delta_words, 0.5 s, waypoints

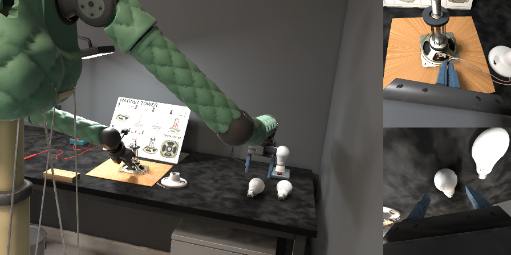R 330 568 1647, -11 97 -22, 90 0 -44, 88. L -225 602 1723, 31 71 63, 85 9 -52, 4. Base. Camera 659, 2 23 97, 100 -8 0

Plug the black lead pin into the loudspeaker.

R right 0 L right 3 down 2 away 23 tipaway 4 ccw 6 tipright 8 close 3 B500500500
